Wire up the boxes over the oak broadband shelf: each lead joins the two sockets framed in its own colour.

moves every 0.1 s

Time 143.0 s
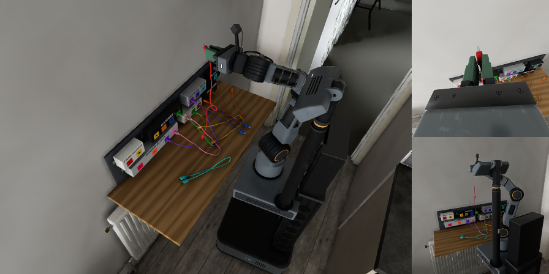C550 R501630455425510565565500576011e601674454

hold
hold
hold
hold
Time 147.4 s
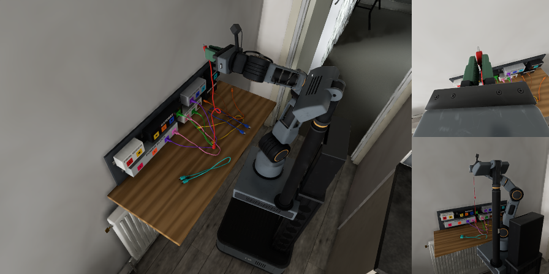C550 R501630455425510565565500576011e601674454

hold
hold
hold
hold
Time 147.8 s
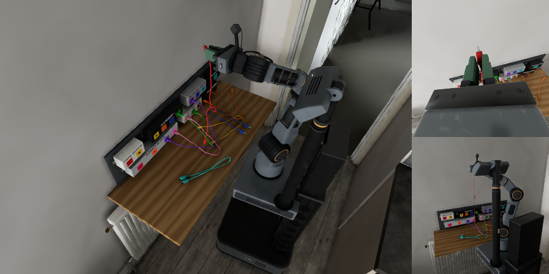C550 R501630455425510565565500576011e601674454

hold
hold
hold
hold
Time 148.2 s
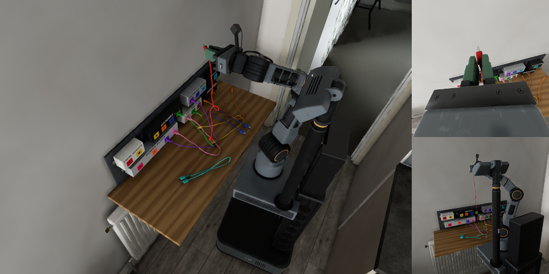C550 R501630455425510565565500576011e601674454

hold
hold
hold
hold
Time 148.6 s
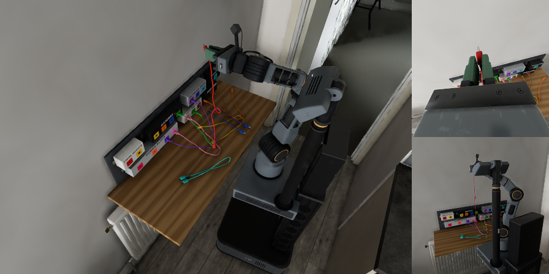C550 R501630455425510565565500576011e601674454

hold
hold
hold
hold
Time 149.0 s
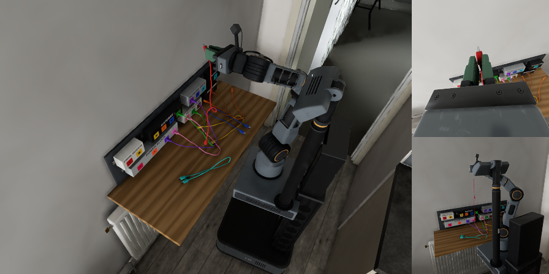C550 R501630455425510565565500576011e601674454

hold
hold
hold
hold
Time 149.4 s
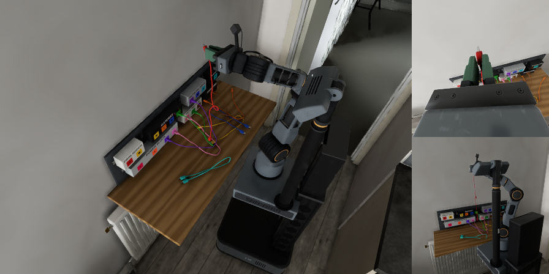C550 R501630455425510565565500576011e601674454

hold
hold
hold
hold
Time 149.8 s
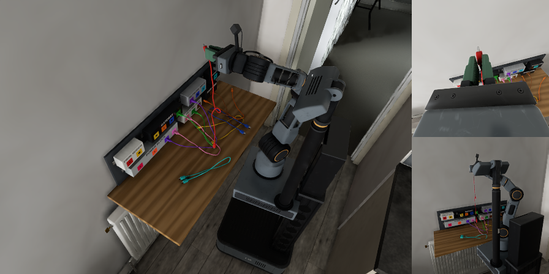C550 R501630455425510565565500576011e601674454

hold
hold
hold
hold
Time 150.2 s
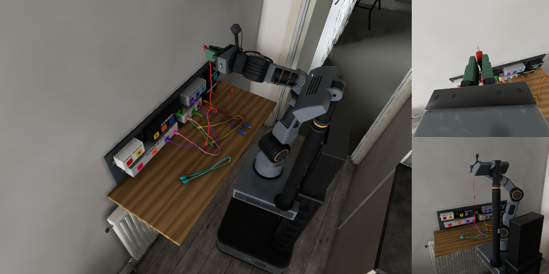C550 R501630455425510565565500576011e601674454

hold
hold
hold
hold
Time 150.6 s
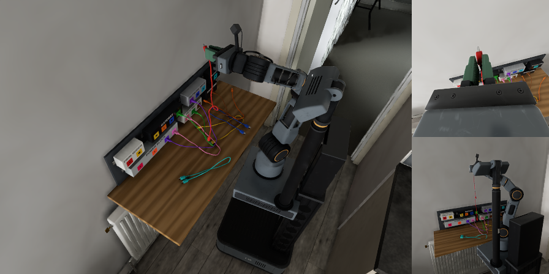C550 R501630455425510565565500576011e601674454

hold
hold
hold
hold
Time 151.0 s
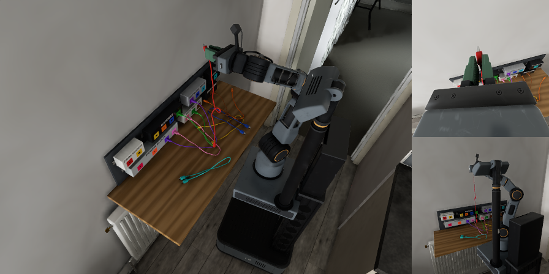C550 R501630455425510565565500576011e601674454

R495512501
R489524501500499499500
R484537502498498498500
R481545502496497495500
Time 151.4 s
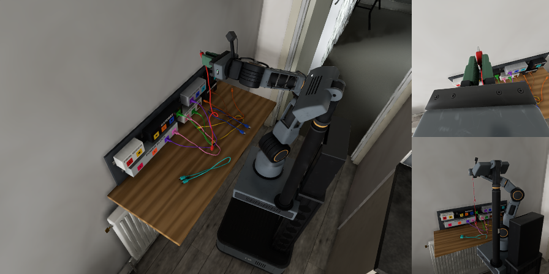C550 R497639456424512564564500577011e603674454

R479551503494498492500
R478552502491498489500
R478553500490498487500
R478553498490498487500
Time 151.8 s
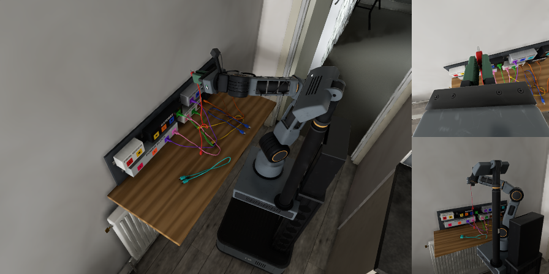C550 R488660457425529559562500578011e603674451

R478553496490498487500
R477552493491498487500
R477552491491498487500
R477552489491498488500
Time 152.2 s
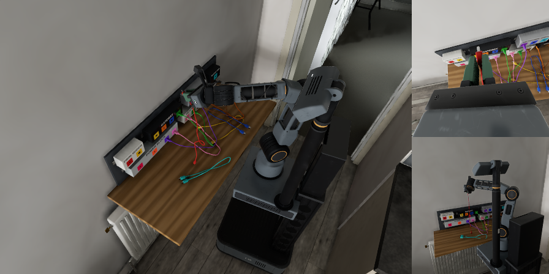C550 R480680455430548553560499580011e595672448

R478551487491498488500
R478550486491499488500
R477549485491499488500
R477549484491499488500
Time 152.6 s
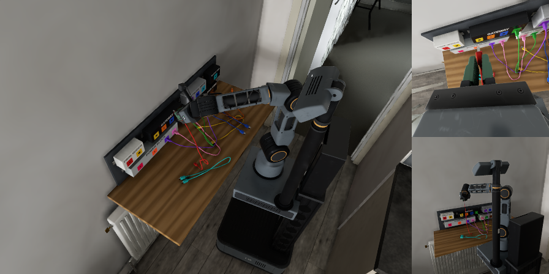C550 R470704449441568543559500581011e583670445

R477549483491500488500
R478548482491500488500
R479545482492500489500
R480542483492499490500
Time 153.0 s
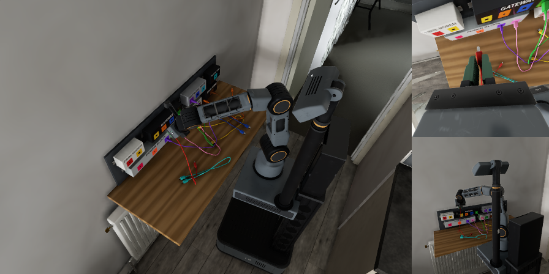C550 R461724441454582534559499581011e567672441

R480543483492500489500
R478546483492501489500
R477548483494501493500
R477547484497501497500
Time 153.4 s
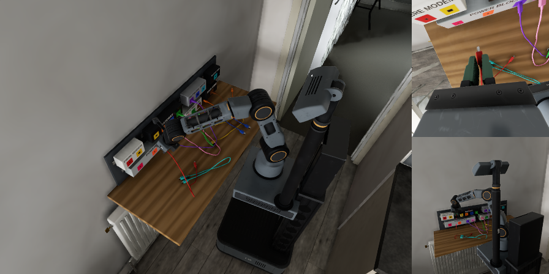C550 R452743434466590526560499580011e550677438

R477547486499500499500
R475548488
R476547492500498500500
R478544497500497501500
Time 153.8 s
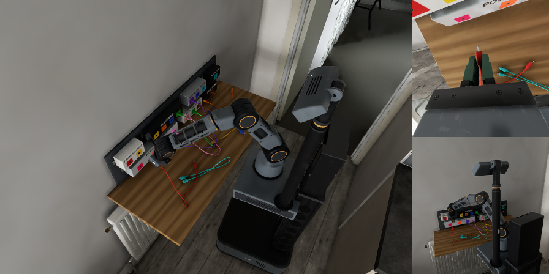C550 R442763429468591525559499581011e536685434

R480540504500497501500
R482535509500497501500
R483523511500496501500
R485511510500496500500
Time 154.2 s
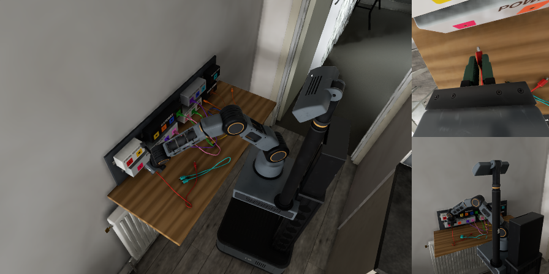C550 R434777432466591523555500583011e526693434

R491503506
hold
R500499500
hold
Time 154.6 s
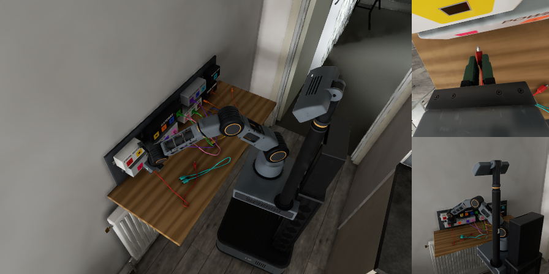C550 R432778433465591523554499584011e525695435

hold
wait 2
R496501499
R492502498
R489504497
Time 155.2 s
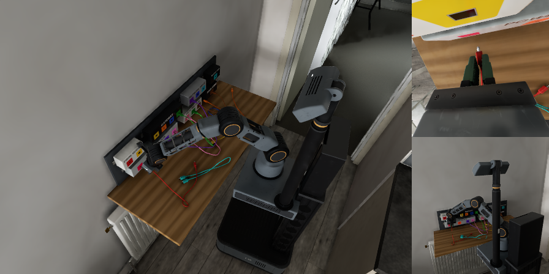C550 R430778433466591523554499584011e524696434

R488503498499499501500
R489502500
R492501502
R494501502
